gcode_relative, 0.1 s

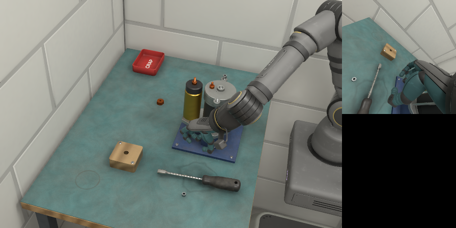R 433 202 109, 0 -2 -100, 93 -36 0, 21, tips 13 16 91, 14 63 92, 5 36 63. Base. Camera 320 977 901, 18 -73 -66, -96 -27 4

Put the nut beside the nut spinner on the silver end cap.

G91 G1 X1.8 Y15.1 Z-15.8 A0.1 B0.2 C1.4 S20.5
